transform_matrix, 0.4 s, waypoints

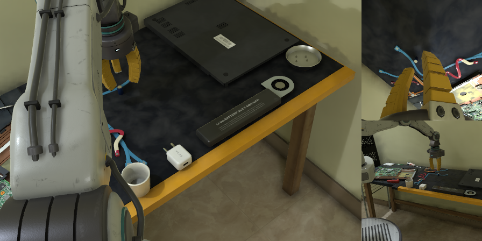R 626 144 65, 8 2 -100, -87 -48 -8, 37. Camera -100 -145 723, 67 15 -73, 15 -99 -7
matrix: 0.480 -0.874 0.079 0.626 -0.877 -0.480 0.019 0.144 0.021 -0.078 -0.997 0.065; gripper: 0.037

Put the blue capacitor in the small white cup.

matrix: 0.500 -0.861 0.093 0.643 -0.866 -0.500 0.023 0.162 0.026 -0.092 -0.995 0.050; gripper: 0.036
